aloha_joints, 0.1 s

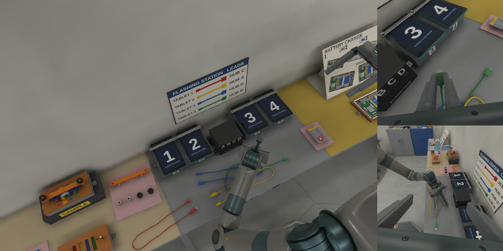R joints 56 50 -11 115 -62 93 -11, 500 -221 1301, 7 84 -54, 98 -17 -13, 128. L joints 24 26 -38 121 -144 80 7, 569 57 893, 44 -46 -77, -72 -70 1, 15. Torso joints 785. Base. Camera 63 517 2179, 52 -14 -84, -43 -90 -11
[0.416, 0.453, -0.662, 2.120, -2.522, 1.397, 0.121, 0.12, 0.977, 0.864, -0.193, 2.004, -1.084, 1.619, -0.197, 1.00, 0.785, 0.000, 0.000, 0.000]

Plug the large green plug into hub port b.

[0.359, 0.433, -0.613, 2.165, -2.689, 1.462, 0.282, 0.00, 0.976, 0.864, -0.193, 2.004, -1.085, 1.619, -0.197, 1.00, 0.785, 0.000, 0.000, 0.000]
